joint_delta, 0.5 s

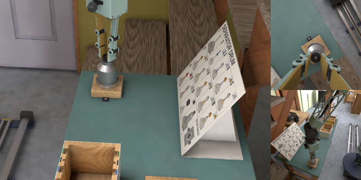R joints -37 44 102 0 34 168, 656 477 162, 0 0 -100, -76 65 0, 30. Torso joints 145. Camera 783 -827 971, -1 80 -60, 100 4 3

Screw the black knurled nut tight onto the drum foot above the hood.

R500500500500501483516
